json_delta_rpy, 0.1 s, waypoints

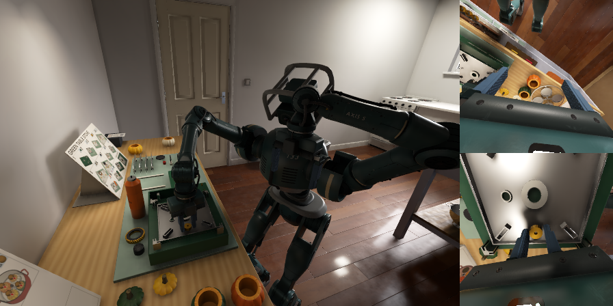R 515 -66 97, 1 0 -100, -98 19 -1, 30. L 308 171 327, 0 0 -100, 0 100 0, 110. Base. Camera 777 419 618, -62 -67 -42, -74 67 2

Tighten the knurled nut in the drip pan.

{"right": {"position": {"x": 0.0, "y": 0.0, "z": 2.0}, "rotation": {"roll": 0.1, "pitch": -0.1, "yaw": 17.9}}, "left": {"position": {"x": 0.1, "y": -0.5, "z": -0.1}}, "base": {"forward": 0.1, "left": 0.0, "turn_left": 0.0}}
